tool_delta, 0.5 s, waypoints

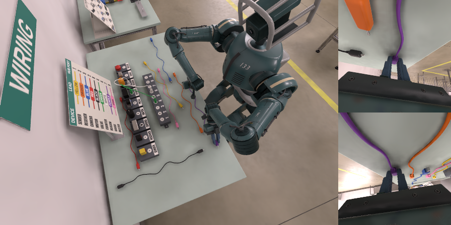R 85 921 731, -22 72 66, -95 0 -32, 15. L 231 922 296, 19 77 -61, 95 1 31, 15. Base. Camera 1740, -4 88 47, 100 5 0

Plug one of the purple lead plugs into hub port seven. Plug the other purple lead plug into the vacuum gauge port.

R441532432512523515485 L489473447485522478485 B500500500
